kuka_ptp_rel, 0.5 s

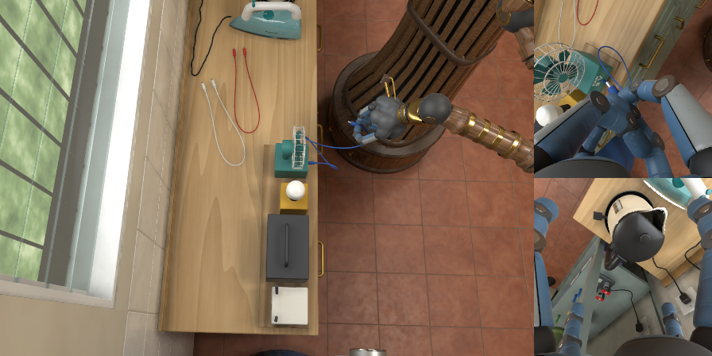R joints -18 104 73 139 -109 -93 -81, 333 -509 346, 5 0 -100, 75 -66 4, 195, tips 0 -110 179, 109 0 179, 0 109 179, -109 0 179. L joints 78 81 -90 137 83 -61 92, 555 199 234, 32 -49 -81, -84 -55 0, 5, tips 0 4 165, -26 0 111, -2 -20 164, 16 0 142. Torso joints 331. Base. Camera 1139 537 1560, -18 -25 -95, -83 56 1

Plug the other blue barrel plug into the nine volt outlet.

R: PTP_REL {A1 0.04, A2 0.04, A3 -0.03, A4 -0.08, A5 -0.06, A6 -0.03, A7 0.02}
L: PTP_REL {A1 6.39, A2 0.24, A3 0.59, A4 -6.21, A5 3.08, A6 -0.15, A7 -5.77}
L: GRIP(0.0)
